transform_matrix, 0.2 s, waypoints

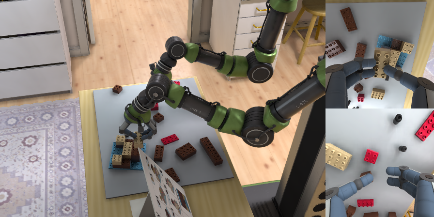R 503 -255 73, -3 -3 -100, -92 -39 4, 24, tips 0 -21 129, 12 20 130, -12 20 130. L 630 -8 123, -1 0 -100, 100 -9 -1, 14, tips 0 16 129, 12 -15 130, -12 -16 131. Base. Camera 733 989 1200, -14 -72 -68, -98 19 0
right matrix: 0.393 -0.919 -0.028 0.503 -0.919 -0.392 -0.031 -0.255 0.017 0.038 -0.999 0.073; gripper: 0.024; thumb: 0.000 -0.021 0.129; index: 0.012 0.020 0.130; middle: -0.012 0.020 0.130
left matrix: 0.087 0.996 -0.007 0.630 0.996 -0.087 0.002 -0.008 0.001 -0.007 -1.000 0.123; gripper: 0.014; thumb: 0.000 0.016 0.129; index: 0.012 -0.015 0.130; middle: -0.012 -0.016 0.131
base: 0.000 0.000 0.000

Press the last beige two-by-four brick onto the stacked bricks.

right matrix: 0.098 -0.995 -0.019 0.461 -0.995 -0.098 -0.016 -0.315 0.014 0.020 -1.000 0.068; thumb: 0.000 -0.020 0.129
left matrix: 0.194 0.981 -0.001 0.669 0.981 -0.194 -0.003 -0.030 -0.003 -0.001 -1.000 0.105; gripper: 0.000; thumb: 0.000 0.004 0.122; index: 0.012 -0.007 0.126; middle: -0.012 -0.006 0.126
